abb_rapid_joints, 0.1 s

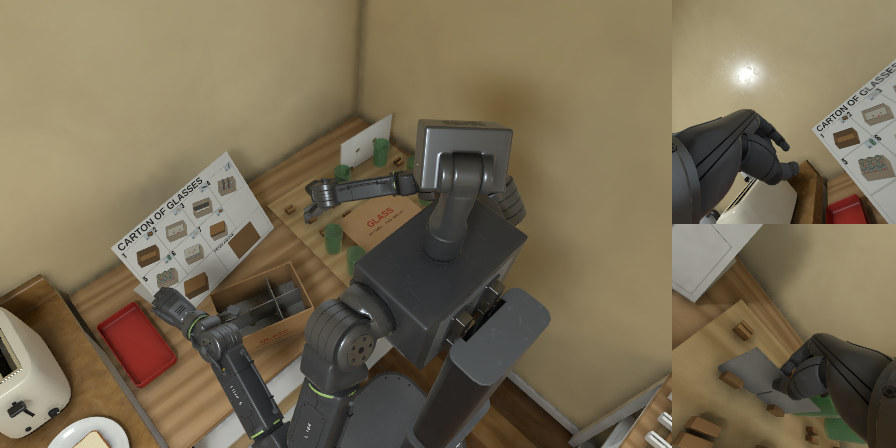R joints 47 25 -74 73 9 -67 66, 597 -176 940, 3 -26 -97, 99 -14 7, 0, tips 13 34 104, 14 44 105, 6 37 58, -8 34 52, -17 33 47. L joints -23 31 16 129 -2 -33 37, 473 377 1157, 69 14 -70, -69 -15 -71, 9, tips 13 -24 104, 13 -55 105, 6 -37 62, -9 -34 56, -18 -33 50. Torso joints 934. Base. Camera -174 449 2173, 44 -40 -81, -67 -74 0
T_ROB_R: MoveAbsJ [46.7,25.1,-74.1,72.6,8.6,-66.8,66.3], vmax, fine, tool0;
T_ROB_R: g_MoveTo 0.0;
T_ROB_R: Set_thumb [12.6,34.2,104.1];
T_ROB_R: Set_index [14.3,44.0,105.4];
T_ROB_R: Set_middle [5.7,36.6,57.5];
T_ROB_R: Set_ring [-8.4,33.8,51.8];
T_ROB_R: Set_little [-17.4,33.1,46.9];
T_ROB_L: MoveAbsJ [-22.6,30.6,16.3,129.3,-2.5,-32.9,36.8], vmax, fine, tool0;
T_ROB_L: g_MoveTo 8.8;
T_ROB_L: Set_thumb [12.8,-24.3,104.2];
T_ROB_L: Set_index [13.0,-54.7,105.0];
T_ROB_L: Set_middle [5.5,-36.7,62.4];
T_ROB_L: Set_ring [-8.7,-33.6,55.6];
T_ROB_L: Set_little [-17.8,-33.1,49.8];
Set_torso [934.0];
Set_base [0.0,0.0,0.0];

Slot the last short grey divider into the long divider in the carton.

T_ROB_R: MoveAbsJ [46.8,25.5,-74.0,73.6,8.9,-67.5,66.1], vmax, fine, tool0;
T_ROB_R: Set_thumb [14.6,52.4,96.4];
T_ROB_R: Set_index [17.1,26.3,97.2];
T_ROB_R: Set_middle [5.7,36.6,55.7];
T_ROB_R: Set_ring [-8.4,33.8,50.6];
T_ROB_R: Set_little [-17.5,33.1,45.2];
T_ROB_L: g_MoveTo 8.7;
T_ROB_L: Set_thumb [12.8,-24.5,104.2];
T_ROB_L: Set_index [12.7,-54.8,105.0];
T_ROB_L: Set_middle [5.5,-36.8,62.6];
T_ROB_L: Set_ring [-8.7,-33.5,55.6];
T_ROB_L: Set_little [-18.3,-33.1,49.0];
